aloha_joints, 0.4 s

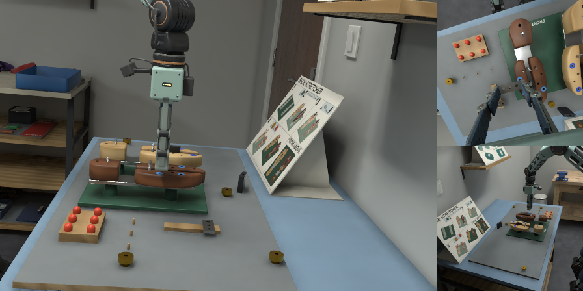R joints -12 47 -42 97 39 51 134, 532 -154 938, 1 0 -100, 0 100 0, 52. Torso joints 413. Base. Camera 544 -1156 1229, 10 96 -25, 99 -7 10
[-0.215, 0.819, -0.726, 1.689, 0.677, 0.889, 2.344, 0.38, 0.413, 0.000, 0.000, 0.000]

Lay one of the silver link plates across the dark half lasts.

[-0.358, 0.736, -0.749, 1.822, 0.655, 0.851, 2.422, 0.30, 0.413, 0.000, 0.000, 0.000]
